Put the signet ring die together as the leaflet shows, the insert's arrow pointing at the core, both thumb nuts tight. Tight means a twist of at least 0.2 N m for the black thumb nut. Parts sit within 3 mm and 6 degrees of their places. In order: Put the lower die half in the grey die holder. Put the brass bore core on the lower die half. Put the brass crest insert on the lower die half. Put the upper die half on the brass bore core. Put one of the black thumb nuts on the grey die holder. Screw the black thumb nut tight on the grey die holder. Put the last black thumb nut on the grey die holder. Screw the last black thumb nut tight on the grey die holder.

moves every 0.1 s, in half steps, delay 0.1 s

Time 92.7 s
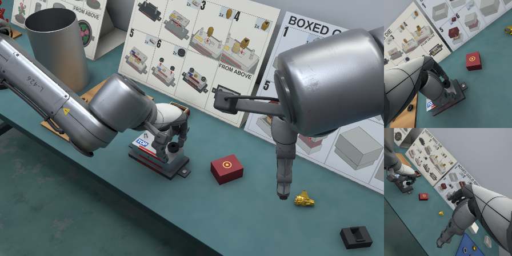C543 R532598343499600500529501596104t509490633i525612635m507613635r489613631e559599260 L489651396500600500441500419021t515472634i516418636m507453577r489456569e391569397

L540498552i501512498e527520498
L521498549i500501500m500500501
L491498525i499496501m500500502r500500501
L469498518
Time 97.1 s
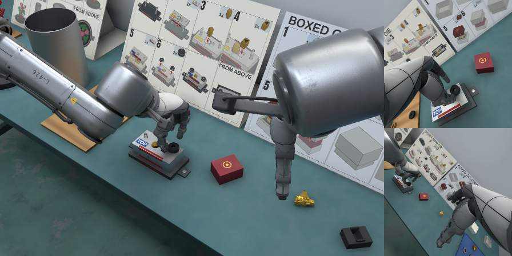C543 R531597343500600500529500596104t509490633i525612635m507613635r489613631e559599260 L489652405500600500441499419022t514477635i517426635m507453580r489456571e389572399

L469496482t503486497
L455498445e478480498
L474496448t500499499e495482492
L504496472t499507502e518496490
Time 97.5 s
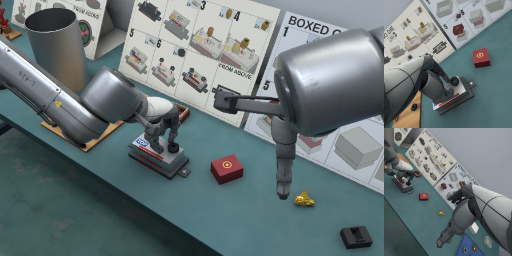C543 R531598343499600500529501596104t509490633i525612635m507613635r489613631e559599260 L483651400500600500441500419008t516463632i516425635m507453580r489456571e385570399

L525500483t498509502e530504491
L532500476i502505500e536504488
L526498467i502509499
L520498472i502512499
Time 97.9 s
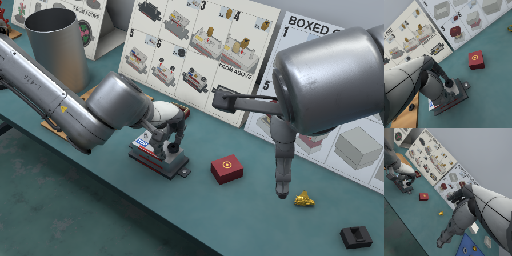C543 R531598343500600499529501596104t509490633i525612635m507613635r489613631e559599260 L488652397500600500442500419021t515472634i515417636m507453580r489456571e389569397

L530496512i502514498
L539498551i501512498
L521498549i500501500
L491500525i499496501
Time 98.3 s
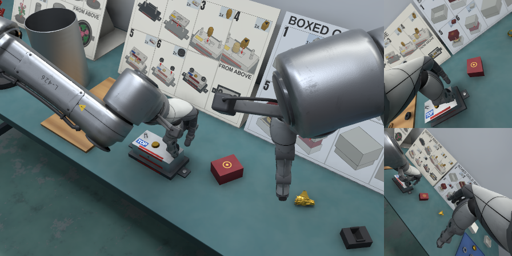C543 R531597342500600500529500596104t509490633i525612635m507613635r489613631e559598260 L495651401500600499441499419016t514475634i517431634m507453580r489456571e394572396

L469498518e476496508
L462500526t501493499i499497500
L470498533t502490499
L475500524t502487499
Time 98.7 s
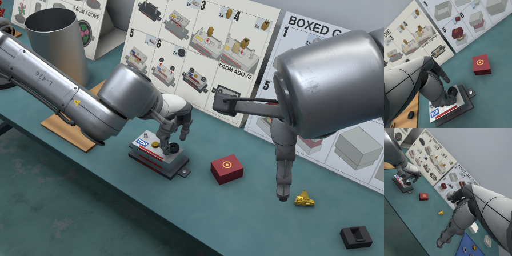C543 R531597342500600500529500596104t509490633i525612635m507613635r489613631e559598260 L490651405500600500441500419024t513481635i516427635m507453580r489456571e391571398

L466498483t502487499
L456498443
L472496447t500501500e494484494
L504498472t499505500
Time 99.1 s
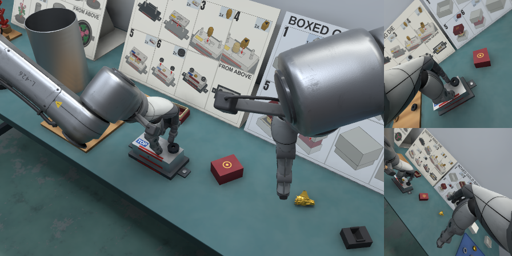C543 R531598343499600500529500596104t509490633i525612635m507613635r489613631e559599260 L483651400500600500441500419012t516468634i516426635m507453580r489456571e385570399

L526500481
L532498476i501504500
L526498467i502508499
L520498472i503512499
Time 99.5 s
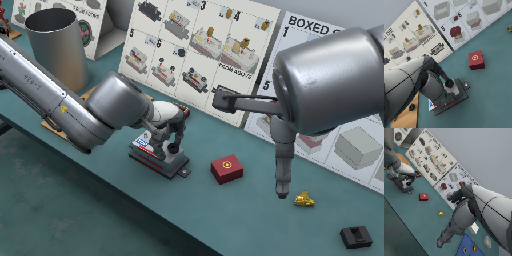C543 R531598343500600499529501596104t509490633i525612635m507613635r489613631e559599260 L488651397500600500442500419021t515473634i515417636m507453580r489456571e389569397

L530498512i502514498
L540498552i501511498e527520498
L520500551i500501500
L489500524i499497501
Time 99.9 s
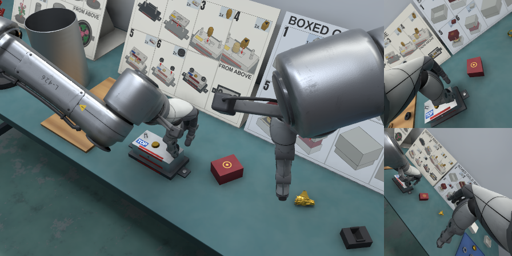C543 R531597342500600500529500596104t509490633i525612635m507613635r489613631e559598260 L495651401500600499441499419017t514475634i517431634m507453580r489456571e395571396

L469498518i499495501
L464498527t501494500
L470500533t502490499
L476500523t502487499
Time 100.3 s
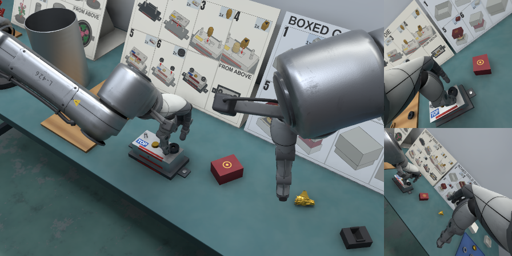C543 R531597342500600500529500596104t509490633i525612635m507613635r489613631e559598260 L490651405500600500441500419025t513481635i516426635m507453580r489456571e391572398

L466498483t502487499
L456496443e478478498
L472496447t500501500
L504498472t499505500
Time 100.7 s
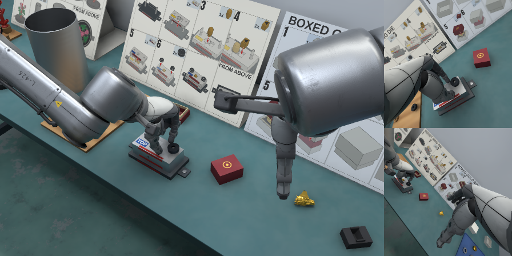C543 R532598343499600500529501596104t509490633i525612635m507613635r489613631e559599260 L484651402500600500441500419012t516468634i516426635m507453580r489456571e385570399

L524502482
L532500476i501506499
L526498467i502509499
L520498472i503513498
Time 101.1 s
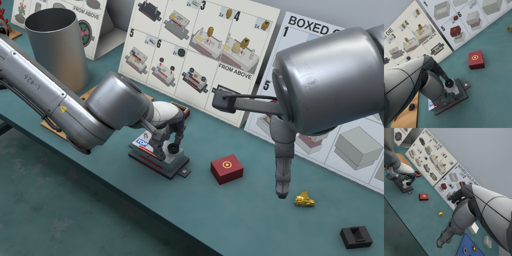C543 R531598343500600499529501596104t509490633i525612635m507613635r489613631e559599260 L488652397500600500442500419021t515472634i514417636m507453580r489456571e389569398

L530498512i502515498
L540498552i501512498e528520497
L520498551i500501500
L489498524i499496501
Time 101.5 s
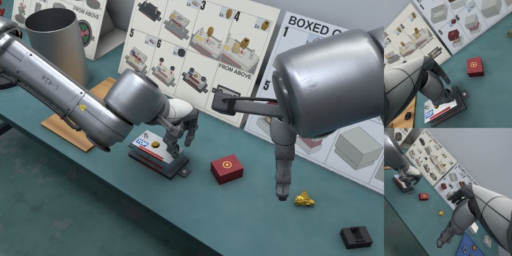C543 R531597342500600500529500596104t509490633i525612635m507613635r489613631e559598260 L495651401500600499441499419016t514475634i517431634m507453580r489456571e395571396

L469498518i499495501
L465500525t501494500
L474500522t502490499
L491500511t502487499i500499500
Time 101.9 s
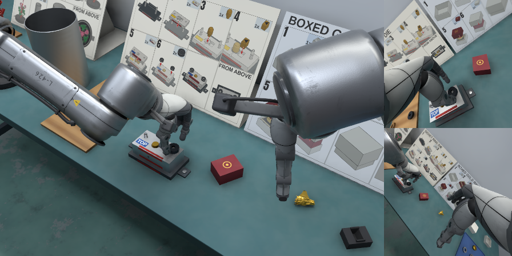C543 R531597342500600500529500596104t509490633i525612635m507613635r489613631e559598260 L490651405500600499441500419024t513481635i516427635m507453580r489456571e391572398

Lt502488498
Lt502487498
L499498502t503486498
L495498511t503485498
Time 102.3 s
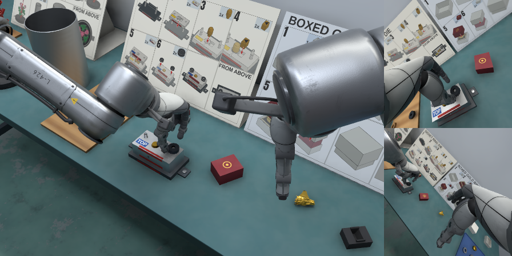C543 R531597343500600500529500596104t509490633i525612635m507613635r489613631e559599260 L489651405500600500441499419022t514478635i517426635m507453580r489456571e389572399

L487498513t503485497
L469498482t503485497
L456498446e478480498
L474496448t501498500
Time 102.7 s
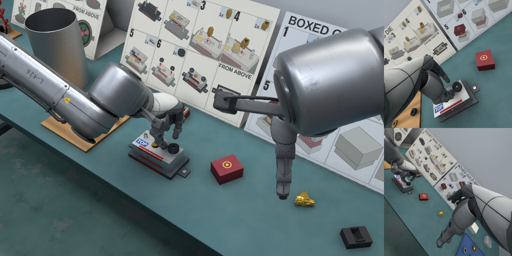C543 R532598343499600499529501596104t509490633i525612635m507613635r489613631e559599260 L485652404500600499441500419009t516464632i517426635m507453580r489456571e387571400

L504496472t499507502
L524500482t498509502
L531498474i501505500
L526498467t499504500i502509499
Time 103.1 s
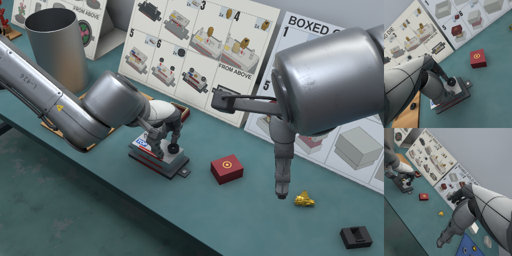C543 R531597343500600499529501596104t509490633i525612635m507613635r489613631e559599260 L486652399500600500442500419018t515470634i515418636m507453580r489456571e388569398

L520498472i503512499
L528498511t500501500i502514498
L539498551i501512498e527520498
L521498549i500501500
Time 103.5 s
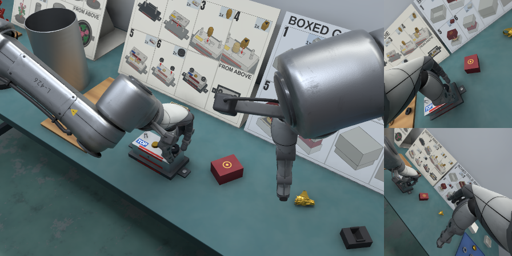C543 R531597342500600500529500596104t509490633i525612635m507613635r489613631e559599260 L493651398500600500441500419015t515473634i517429635m507453580r489456571e393570396

L491498525i499496501
L469498518
L462500526t501494499
L470502533t502490499
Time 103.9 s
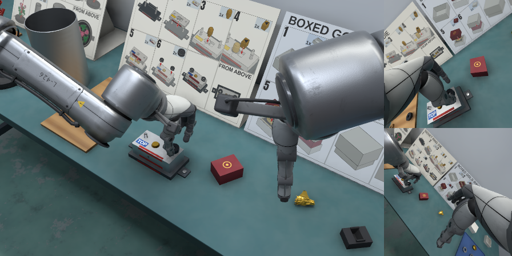C543 R531597342500600500529500596104t509490633i525612635m507613635r489613631e559598260 L492651403500600500441500419024t513481635i516427635m507453580r489456571e392571397

L476504523t502488499i500499500
L467500481t502489499e477490502
L454498442t501493499e476478497
L472496447t500501500
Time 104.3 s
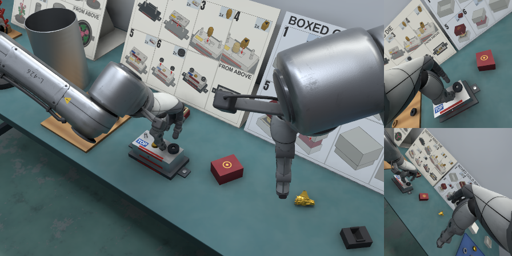C543 R532598343499600499529501596104t509490633i525612635m507613635r489613631e559599260 L485652404500600499441500419013t515469634i517426636m507453580r489456571e387571399

L504496472t499504501
L525500483
L532500476i501505499
L528498468t500501500i502509499
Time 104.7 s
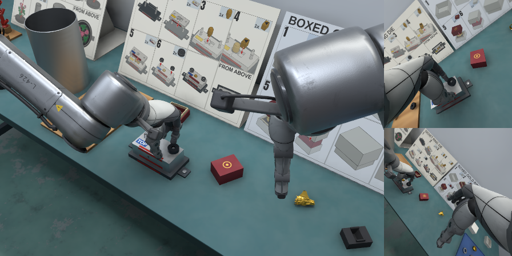C543 R531598343500600499529501596104t509490633i525612635m507613635r489613631e559599260 L486651399500600500442500419020t515472634i515418636m507453580r489456571e388569398

L519498467i503512499
L515498491i503514498
L514498519i501512498
L499498535i499501500
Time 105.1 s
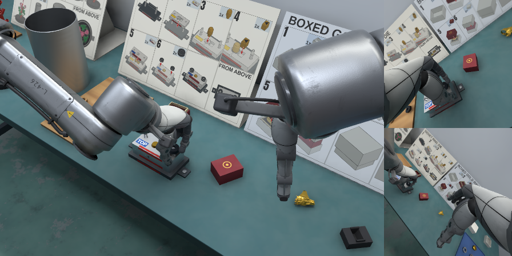C543 R531597342500600500529500596104t509490633i525612635m507613635r489613631e559599260 L491651395500600500441500419015t515472634i518429635m507453580r489456571e393570396

L481500533i499496501e482502510
L481498519i499495501
hold
L497498498
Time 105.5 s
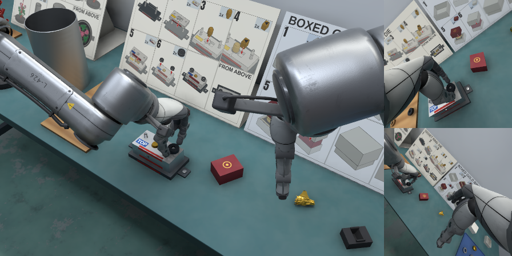C543 R531597343500600500529501596104t509490633i525612635m507613635r489613631e559599260 L489652401500600500441500419016t515473634i517427635m507453580r489456571e390570398

hold
hold
hold
L497498498500508500500
